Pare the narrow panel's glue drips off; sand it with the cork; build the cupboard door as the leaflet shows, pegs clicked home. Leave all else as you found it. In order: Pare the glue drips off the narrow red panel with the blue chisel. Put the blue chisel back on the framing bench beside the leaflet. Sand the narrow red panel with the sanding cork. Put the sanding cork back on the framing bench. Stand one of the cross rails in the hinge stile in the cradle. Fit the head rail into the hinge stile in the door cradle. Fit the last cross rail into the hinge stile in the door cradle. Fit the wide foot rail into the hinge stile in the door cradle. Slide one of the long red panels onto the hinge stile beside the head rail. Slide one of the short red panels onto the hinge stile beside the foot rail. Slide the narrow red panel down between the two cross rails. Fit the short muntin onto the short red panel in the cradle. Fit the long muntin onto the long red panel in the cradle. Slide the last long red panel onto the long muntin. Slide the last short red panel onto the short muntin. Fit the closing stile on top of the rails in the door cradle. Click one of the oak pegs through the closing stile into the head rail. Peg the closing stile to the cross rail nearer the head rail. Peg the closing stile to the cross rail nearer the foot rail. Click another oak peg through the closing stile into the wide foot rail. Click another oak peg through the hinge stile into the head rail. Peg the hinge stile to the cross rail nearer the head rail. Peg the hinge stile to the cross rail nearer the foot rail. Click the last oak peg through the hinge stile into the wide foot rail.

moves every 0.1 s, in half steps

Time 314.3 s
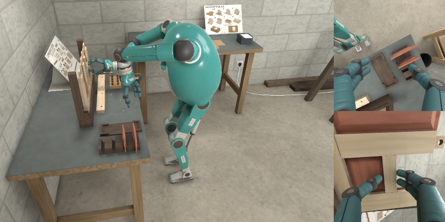C535 R377686644402496480504400503030t500476645i512523646m488524646e444675729 L460675528517598493468499405084t500551645i512450647m488450647e520602509

R518500504t500492501i500507501m500507501
R538502509501500499500t500490501i500508501e507500513
R543508522511500494500t500493500m500506500e509490525
R536512535520500488500t500498500e509480537
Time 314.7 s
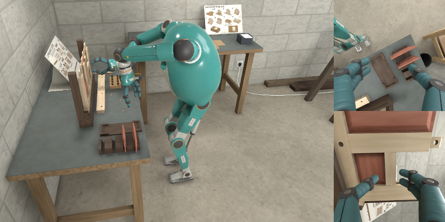C535 R384686646402498480502400499045t500468646i512529647m488530647e446675732 L460674528517598493468499405084t500551645i512450647m488450647e520602509

R521520548531500480500e505464547
R501522557539498474500e501444551
R491520558542496471500e501432551
R490520560542494471500e502428547
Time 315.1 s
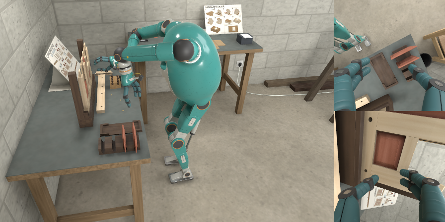C535 R385692659405524481483407468046t500468646i512531647m488531646e446664743 L460674528517598493468499405084t500551645i512450647m488450646e520602509

R490522560541490470500e506424545
R490524560539488468500e511426541
R491520561539486468500e513426535
R491524561539484468500e515430528
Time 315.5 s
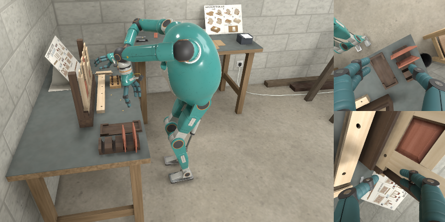C535 R384698672415550483469427439046t500468646i512531647m488531646e449648752 L460675528517598493468499405084t500551645i512450647m488450647e520603509

R491524561536482468500e516434524
R491522561535480467500
R491524561533478466500
R490522560532476467500
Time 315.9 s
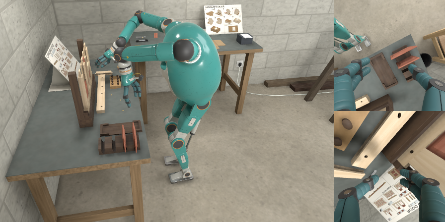C535 R382703686433573486467454418046t500468646i512531647m488531646e452634756 L460675528517598493468499405084t500551645i512450647m488450646e520602509

R492524560529474467500
R492524560528472466500
R491524561526470464500
R491524558525468463500
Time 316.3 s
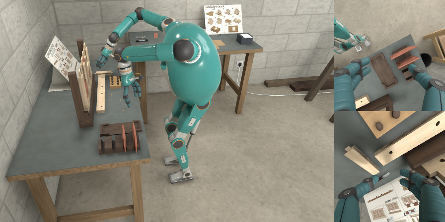C535 R380709699455589491478479405046t500468646i512531647m488531646e453628756 L460675528517598493468499405084t500551645i512450647m488450647e520602509

R491524558523466464500
R492526557521466464500
R492526557518466464500
R492524554514466466500
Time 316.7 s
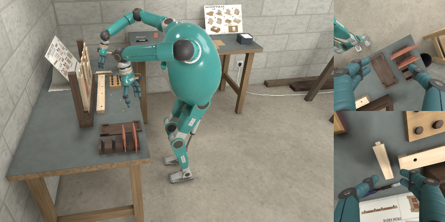C535 R378715712481598496500496400046t500468646i512531647m488531646e449629753 L460675528517598493468499405084t500551645i512450647m488450647e520602509

R494520547511470469500
R495516540508474474500
R495510528504482482500e481510476
R496508518504488487500
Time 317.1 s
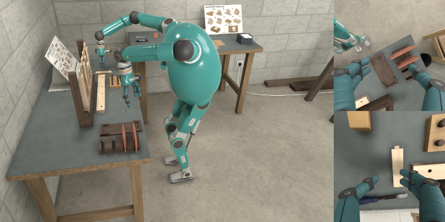C535 R377718720498600499517500401046t500468646i512531647m488531646e444633747 L460674528517598493468499405084t500551645i512450647m488450647e520602509

R497504509503494494500
hold
hold
hold
R503506486499500501500
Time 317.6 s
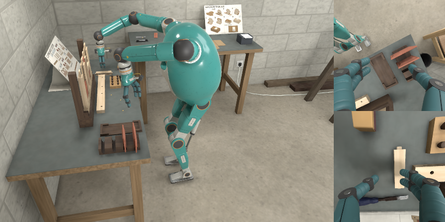C535 R377719720500600500519500402046t500468646i512531647m488531646e443634746 L460675528517598493468499405084t500551645i512450647m488450647e520602509

R505514474497500503500
R503528480
R500536492
R500530494
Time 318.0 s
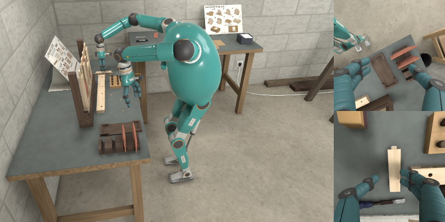C535 R378724716499600499519499402046t500468646i512531647m488531646e442636745 L460675528517598493468499405084t500551645i512450647m488450646e520602509

R501520493
R501516493
R501514496
R501508499
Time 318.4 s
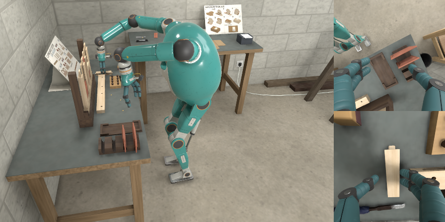C535 R378728715499600499519499402046t500468646i512531647m488531646e442639744 L460675528517598493468499405084t500551645i512450647m488450647e520602509

hold
hold
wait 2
R499500504t500502500i500499500m500499500
R499500507t500508498i500494499m500495499
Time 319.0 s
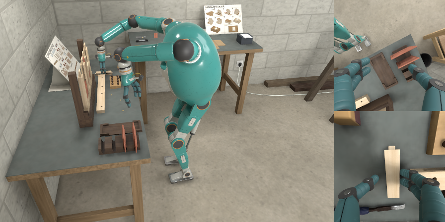C535 R378728715499600499519499402045t500468646i512531647m488531646e442639744 L460675528517598493468499405084t500551645i512450647m488450647e520602509

R497500509t500503499i500498500m500498500
R497500509t500508498i500493499m500494499
R499500510t500498501i500501501m500500501
R499500510i500501500
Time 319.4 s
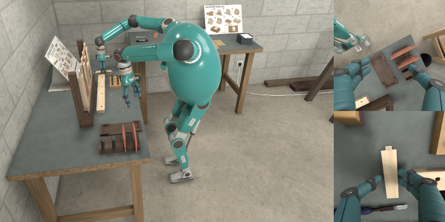C535 R378728717499600499519499402034t500475644i512526646m488527646e442639744 L460675528517598493468499405084t500551645i512450647m488450647e520602509

hold
Ri500501500
hold
hold
R501504496500496500500
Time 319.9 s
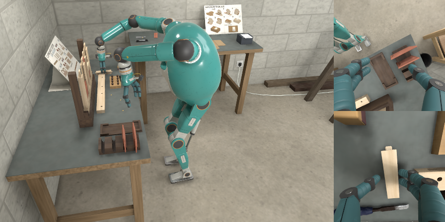C535 R378729718499600499519499402040t500471646i512528646m488528647e442639744 L460675528517598493468499405084t500551645i512450647m488450647e520602509

R500510492500494500500
R501514493499492499500
R500512497499492499500
R501508499
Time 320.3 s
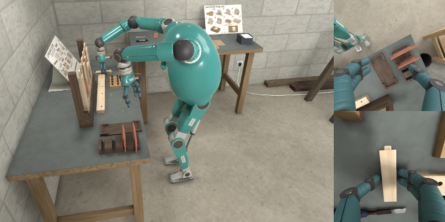C535 R378731717499600498524498403040t500471646i512528646m488528647e442641743 L460675528517598493468499405084t500551645i512450647m488450647e520602509

hold
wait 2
Rt500505500i500495500m500494500
hold
Rt500505500i500495500m500494500
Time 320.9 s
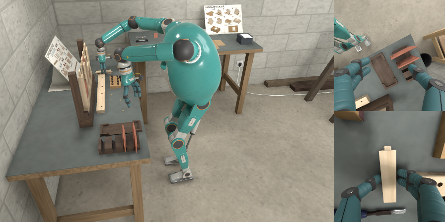C535 R378731717499600498524498403033t500474646i512525647m488524647e442641743 L460675528517598493468499405084t500551645i512450647m488450647e520602509

Rt500505500i500495500m500494500
Rt500505500i500495500m500494500
Rt500501500i500495500m500494500
Rt500505498i500496499m500495498
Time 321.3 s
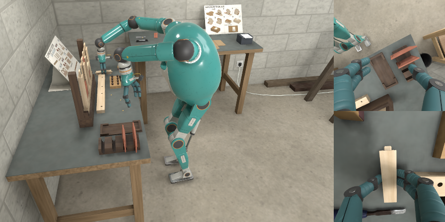C535 R378731717499600498524498403026t500477646i512521647m488520648e442641743 L460675528517598493468499405084t500551645i512450647m488450647e520602509

Rt500517493i500489496m500488495
Rt500527488i500482493m500481492
Rt500528487i500480492m500479491
Ri500479492m500478491
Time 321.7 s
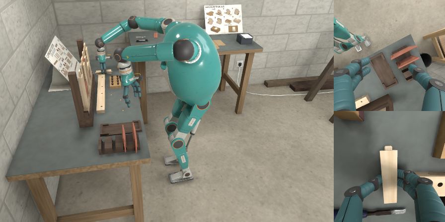C535 R378731717499600498524498403021t500481644i512519646m488519646e442641744 L460675528517598493468499405084t500551645i512450647m488450647e520602509

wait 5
R500490500
R500472500501500499500
R504450490501502501500e506460508
R514434474500508508500e515448522
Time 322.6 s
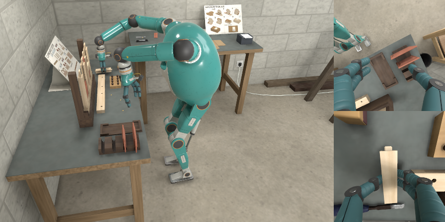C535 R378725716499600499524499403020t500481644i512519646m488518646e442637744 L460675528517598493468499405084t500551645i512450647m488450647e520602509

R526430456499518516500
R537444436495524523500
R540450422489528528500
R541454417486530529500
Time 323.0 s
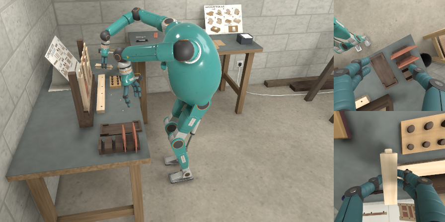C535 R385712703482598496508498400020t500481644i512519646m488518646e448627752 L460674528517598493468499405084t500551645i512450647m488450647e520603509

R540454416486530529500
R534452413483532529500
R531452413482530527500e493484487
R528452413481530529500
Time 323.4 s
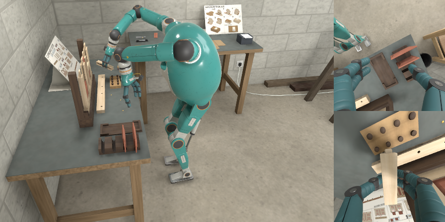C535 R393701684461592492486485402020t500481644i512519646m488518646e449623752 L460675528517598493468499405084t500551645i512450647m488450647e520602509

R524452412478528529500
R521454409476528527500
R518452409476526527500
R515450409474524527500
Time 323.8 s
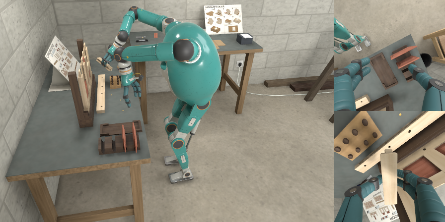C535 R398690664441580487472465411020t500481644i512519646m488518646e442625744 L460675528517598493468499405084t500551645i512450647m488450647e519602509

R513452409472524526500e456514430
R508452408471522527500e456516419
R506452408471520527500e459520410
R503454408469520526500e465520407
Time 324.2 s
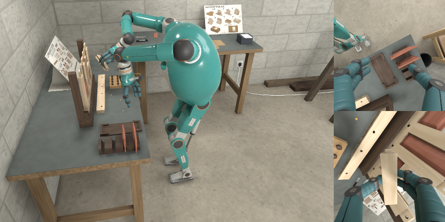C535 R400679644424563483467441426020t500481644i512519646m488518646e433628726 L460675528517598493467499405084t500551645i512450647m488450647e519602509

R500454408469518526500e472520403
R497454408469516526500e479520404
R494456408468514525500e484520404
R491454408468512525500e491516408
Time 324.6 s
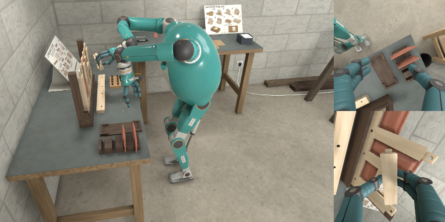C535 R399670626413547482470422445020t500481644i512519646m488518646e428633705 L460675528517598493468499405084t500551645i512450647m488450647e519602509

R489454408466510526500e497516411
R486454408465508525500e504514415
R482458410466506523500e509514419
R480454408465504525500e514510419
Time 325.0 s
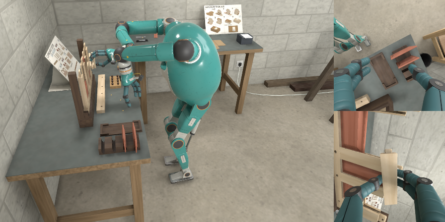C535 R395658603405523480483405473020t500481644i512519646m488518646e428636686 L460674528517598493468498405084t500551645i512450647m488450646e520602509

R479460413469502523500e516510426
R476462418471502522500i500479491e519508432
R479470432475500517500
R487476454482498513500
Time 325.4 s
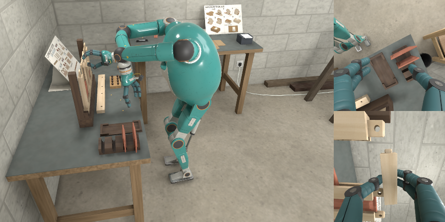C535 R391649585402504480497400495020t500481644i512519646m488518646e432638670 L460675528517598493468499405084t500551645i512450647m488450647e520602509

R491486475490498507500
R496494490
R500500497499500501500
R500500500
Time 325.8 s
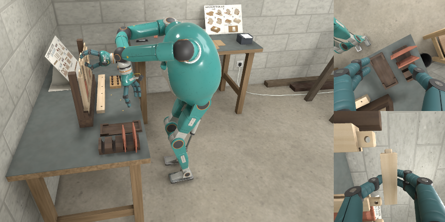C535 R390647582402499480501400500020t500481644i512519646m488518646e433638667 L460675528517598493467499405084t500551645i512450647m488450646e520602509

hold
R494502500 L493496502501498501500
R490504496500498503500 L480486509507494504500
R487508493497498506500 L463474515513490507500
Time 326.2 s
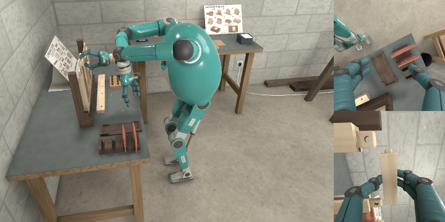C535 R388648581402498479502400500020t500481644i512519646m488518646e433639667 L458673529516599495470500405084t500551645i512450647m488450647e519602509

R484508493497500506500 L447464521519484510500
R489510495499500504500 L434456525521480512500
R496514499 L427450527524480512500
R500518500t500525489 L424448530527478512500
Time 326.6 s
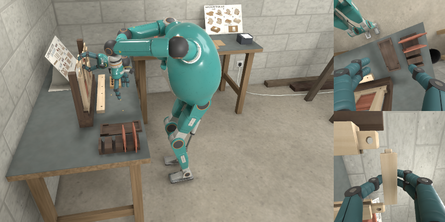C535 R386650580402495479505400501020t500481644i512519646m488518646e434641666 L444663535507599513482514403084t500551645i512450647m488450646e513600511

R500518500 L424450530526478511500e464486518
R500520500503500500500 L425450528527478509500e459488519
R500522503507500501500e500500500 L424448530528478511500e459492519
R500524503510500501500 L424450530530480509500e459496519
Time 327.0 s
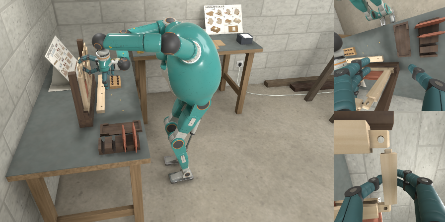C535 R386655581402495479505400499020t500481645i512519646m488518646e434643666 L427652542496594534497534406084t500551645i512450647m488450647e504597515

R499522501 L424448530528480508500
R500520497 L424450530530480507500
R501508496 L424450530530480507500e455520515
R501504496 L427452527530482507500e452528512
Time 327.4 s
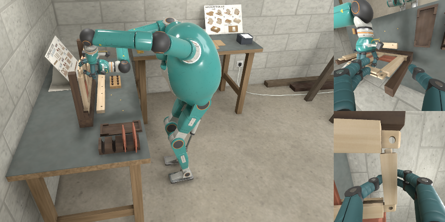C535 R386658580402496479505400496020t500481645i512519646m488518646e435644665 L412641549486585551506552415084t500551645i512450647m488450647e493599520

R500504497496500499500e501504499 L434456525528484505500e452532515
R500504500493498499500 L442462522524486504500e458532515
R500502500492500500500 L459472516517490503500e468522513
R501506501494500500500 L478488509510494501500e485512507
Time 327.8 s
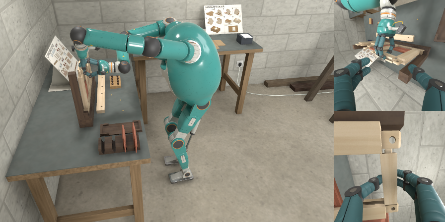C535 R386659580402495479505400501020t500481645i512519646m488518646e435645665 L397631555477573565514568428084t500551645i512450647m488450647e484605524

Le497506500
R500500500 L499498501
hold
hold
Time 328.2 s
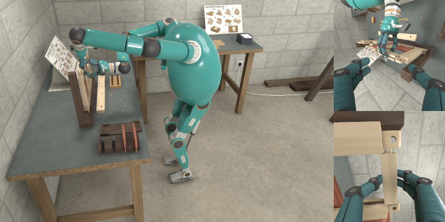C535 R386659580402495479505400502020t500481645i512519646m488518646e435646665 L396630555476571566514570430084t500551645i512450647m488450647e483606524

R500506500
R501510501500502497500
R501510501
R500508500
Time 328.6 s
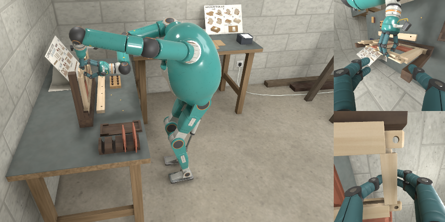C535 R386661580402496480504400502020t500481645i512519646m488518646e435647665 L396631555476571566514570430084t500551645i512450647m488450647e483606524

R500506500
hold
hold
R504518501t500519492i500483493m500483493
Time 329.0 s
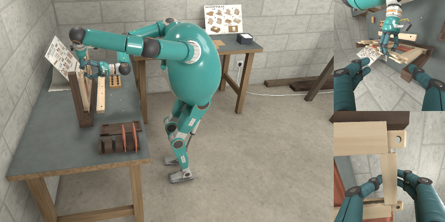C535 R386662580402496480504400502020t500481645i512519646m488518646e435647665 L396631555476571566514570430084t500551645i512450647m488450647e483606524

R509536503t500507498i500494498m500494498
R514548503t500499500i500501500m500501500
R514552503t500498500i500502500m500502500e510526496
R514556503t500497500i500503500m500503500e511526494
